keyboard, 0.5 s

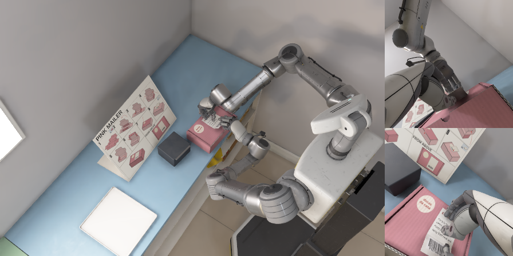R 96 1655 1081, 26 95 -14, -75 30 59, 22, tips 15 32 134, 25 69 135, 6 70 135, -11 70 131. L 156 1645 1050, -67 53 52, 41 85 -33, 6, tips 16 -34 134, 17 -66 136, 7 -47 80, -11 -43 72. Base. Camera 2527, 1 85 53, 100 -1 0

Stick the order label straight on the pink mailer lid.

R> z12 L> d9 s7
